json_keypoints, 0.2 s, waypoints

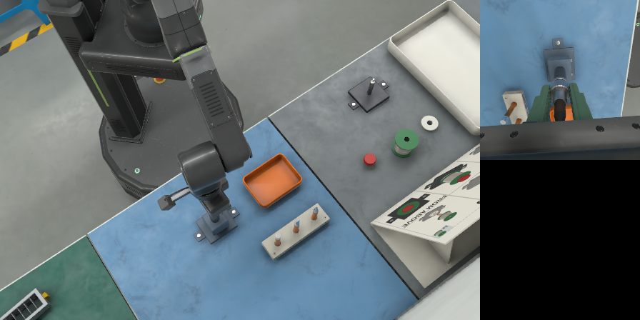R 317 -523 142, 0 0 -100, -69 73 0, 26. Camera 497 -907 1312, -10 39 -91, 99 15 -5
{"arm": {"points": [317.0, -523.5, 262.4, 333.1, -540.0, 142.5, 301.6, -506.9, 142.4]}}

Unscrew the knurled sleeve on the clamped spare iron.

{"arm": {"points": [316.4, -523.3, 262.6, 331.9, -528.0, 142.6, 301.3, -518.0, 142.6]}}
